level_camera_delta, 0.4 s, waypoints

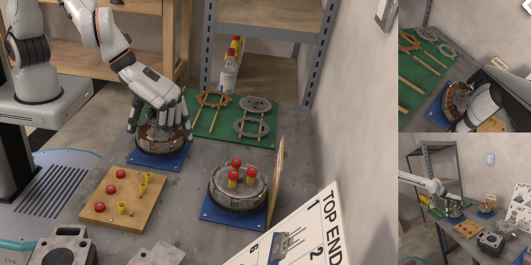R -72 508 752, 0 100 -3, 98 -1 -22, 93, tips 21 -11 176, 21 144 177, 9 62 104, -14 56 91, -31 55 83. Camera 1374, 3 56 83, 100 -5 0

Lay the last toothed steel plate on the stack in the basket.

R500486500500500500493t500506502i500494502m500500500r500501501l501500501
